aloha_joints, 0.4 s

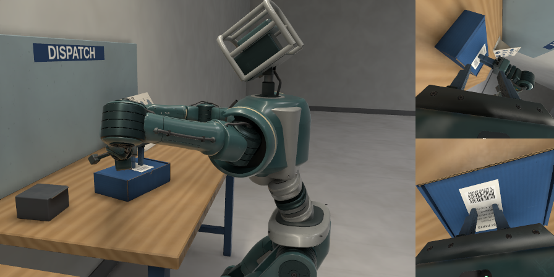R joints 84 20 -79 75 -99 96 -116, 540 -83 90, 2 0 -100, 16 99 0, 35. L joints 118 55 -132 120 -27 2 36, 482 88 171, 46 -79 -40, 28 -30 91, 60. Torso joints 318. Base. Camera -193 1101 515, 34 -91 -23, -93 -35 2
[2.064, 0.968, -2.297, 2.097, -0.472, 0.033, 0.637, 0.54, 1.460, 0.341, -1.377, 1.312, -1.727, 1.684, -2.033, 0.32, 0.318, 0.000, 0.000, 0.000]

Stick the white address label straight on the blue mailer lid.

[2.063, 0.967, -2.296, 2.095, -0.472, 0.033, 0.637, 0.54, 1.448, 0.383, -1.372, 1.456, -1.710, 1.701, -1.932, 0.32, 0.318, 0.000, 0.000, 0.000]
